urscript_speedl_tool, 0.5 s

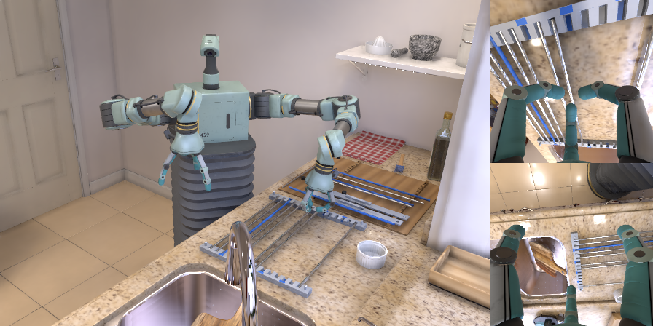R -152 637 1262, 1 100 0, 95 -1 31, 142, tips 0 -82 147, 71 41 147, -71 41 147. L 247 807 1380, -15 99 2, 96 15 -25, 23, tips 0 20 133, 17 -10 133, -17 -10 133. Base. Camera 1128, 1 42 91, 100 -2 0

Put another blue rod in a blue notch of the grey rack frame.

speedl(in_tool([0.000, 0.001, 0.000, 0.00, 0.00, 0.00]), a=5) # right
rq_move(0) # right
set_thumb([0.000, 0.000, 0.000]) # right
set_index([0.000, 0.000, 0.000]) # right
set_middle([0.000, 0.000, 0.000]) # right
speedl(in_tool([0.184, 0.135, -0.021, -0.09, -0.04, -0.64]), a=5) # left
rq_move(213) # left
set_thumb([0.000, 0.000, 0.000]) # left
set_index([0.000, 0.000, 0.000]) # left
set_middle([0.000, 0.000, 0.000]) # left
set_base([0.000, 0.000, 0.000])
